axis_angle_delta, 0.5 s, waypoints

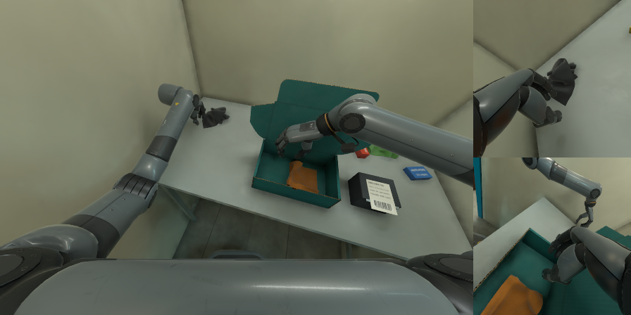R 453 -185 159, 0 0 -100, 30 96 0, 36, tips 17 21 123, 26 73 124, 6 73 125, -15 73 121. L 726 184 77, 0 -1 -100, -96 29 -1, 34, tips 17 -22 123, 26 -72 124, 6 -72 124, -15 -72 121. Base. Head 0 54. Camera 123 0 597, 58 0 -81, 0 -100 0

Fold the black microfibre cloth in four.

right position: 0.0 0.0 0.1; rotation: -0.59 0.15 -0.79 0.2; gripper: 3.6; thumb: 0.0 0.0 0.0; index: 0.0 -0.1 0.0; middle: 0.0 0.0 0.0; ring: 0.0 0.0 0.0
left position: 2.3 -1.2 -2.6; rotation: -0.01 0.03 -1.00 5.0; gripper: 2.5; thumb: 0.0 -0.2 0.1; index: 0.0 0.2 0.1; middle: 0.0 0.2 0.0; ring: 0.0 0.3 0.0
base: 0.0 0.0 0.0
